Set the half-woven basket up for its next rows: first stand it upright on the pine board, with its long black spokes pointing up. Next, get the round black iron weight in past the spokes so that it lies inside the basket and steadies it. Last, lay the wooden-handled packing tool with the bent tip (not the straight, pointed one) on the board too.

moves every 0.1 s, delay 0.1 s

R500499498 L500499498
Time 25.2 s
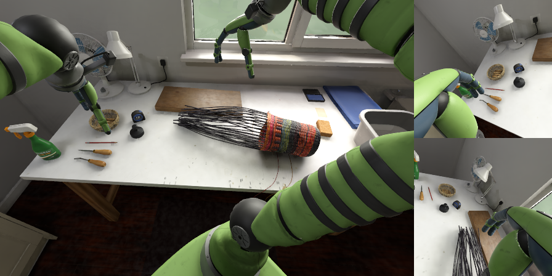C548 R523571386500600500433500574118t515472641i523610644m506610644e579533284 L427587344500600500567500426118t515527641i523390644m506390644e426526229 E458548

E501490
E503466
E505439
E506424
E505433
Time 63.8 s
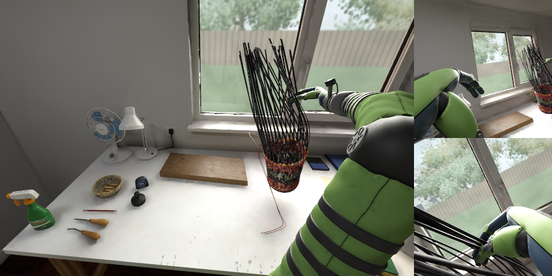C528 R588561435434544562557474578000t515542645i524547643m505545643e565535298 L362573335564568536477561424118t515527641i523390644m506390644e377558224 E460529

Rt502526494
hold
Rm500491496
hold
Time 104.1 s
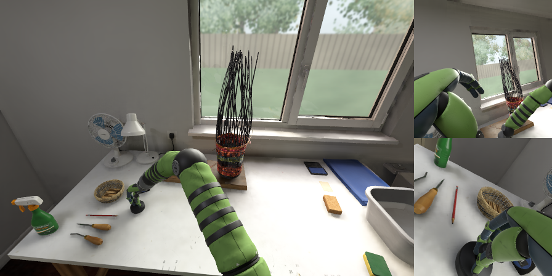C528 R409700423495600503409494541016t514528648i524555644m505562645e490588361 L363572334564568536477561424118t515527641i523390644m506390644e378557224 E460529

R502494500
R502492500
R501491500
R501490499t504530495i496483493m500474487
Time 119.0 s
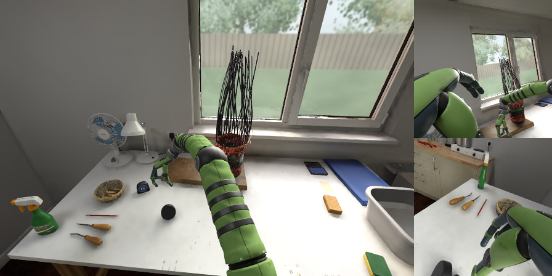C528 R446674430505594466401502490038t515501645i515575644m506534581e505597372 L363572334564568536477561424118t515527641i523390644m506390644e378557223 E460529

R508521500490485500500t500505501m500499500
R507515497493490500500t500503500i500496499m500499499
R505508496t499501500i500500499m500499500
Rt499502500i500501500
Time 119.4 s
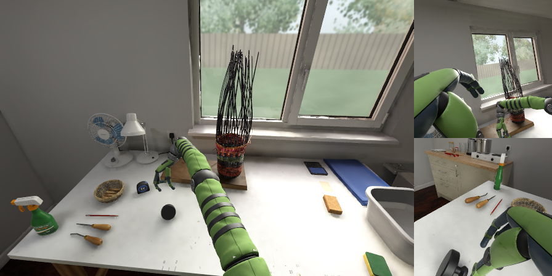C528 R448680430511591459403500476034t516504646i515573643m506534580e501623375 L363572334564568536477561424118t515527641i523390644m506390644e378557223 E460529

hold
hold
hold
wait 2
R502507494500498499500
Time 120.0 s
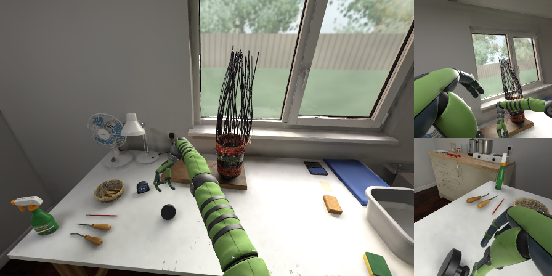C528 R448680430511590458403500476034t516505646i515575644m506534581e501624375 L363572334564568536477561424118t515527641i523390644m506390644e378557223 E460529

R503515491500497499500
R504523487500496498500
R505526486501496498500
R505528486501496498500
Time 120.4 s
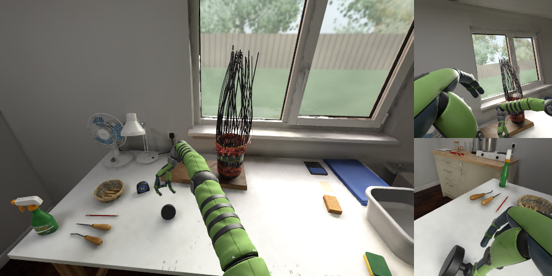C528 R449687427514590459404502472034t516505646i515575644m506534581e501620375 L363572334564568536477561424118t515527641i523390644m506390644e378557223 E460529

R505528486501496498500
R504526487500496498500
R504524488
R504521488500498499500
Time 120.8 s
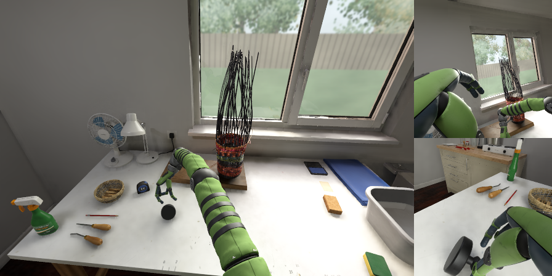C528 R451696423518590460405505468034t516505646i515575644m506534581e501618375 L363572334564568536477561424118t515527641i523390644m506390644e378557223 E460529

R504518489
R504515490
R504514490
R504514490
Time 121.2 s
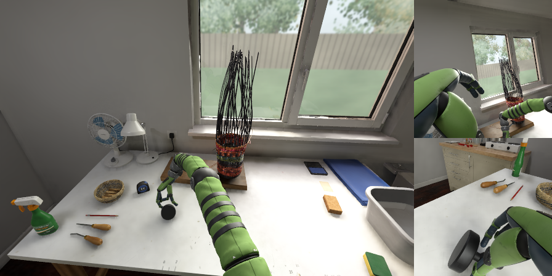C528 R452702420519590460406505467034t516505646i515575644m506534581e502616375 L363572334564568536477561424118t515527641i523390644m506390644e378557223 E460529

R504514490
R503514491
R503512491e497500499
R502508494
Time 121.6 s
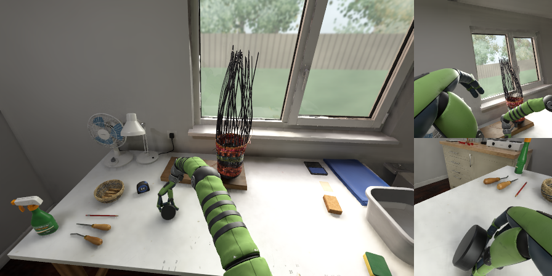C528 R453707417519590460406505467034t516505646i515575644m506534581e502615375 L363572334564568536477561424118t515527641i523390644m506390644e378557223 E460529

hold
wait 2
R502500498
R502499498t500503500i500498500
Rt500505500i500495500
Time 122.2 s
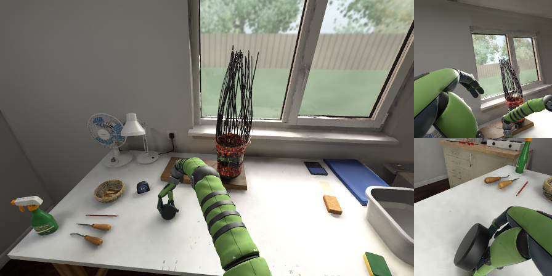C528 R453708417518590460406505467034t515505646i515575644m506534581e502615375 L363572334564568536477561424118t515527641i523390644m506390644e378557223 E460529

hold
Rt500505500i500495500
Rt499505500i500496500
Rt499505500i500496500
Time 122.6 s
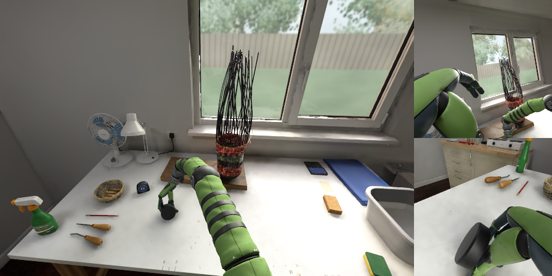C528 R454708417519590460406505467026t516511646i515568644m506535581e502615375 L363572334564568536477561424118t515527641i523390644m506390644e378557223 E460529

Rt499505500i500495500
Rt499505500i500496500
Rt499505500i500496500
Rt499505500i500495500
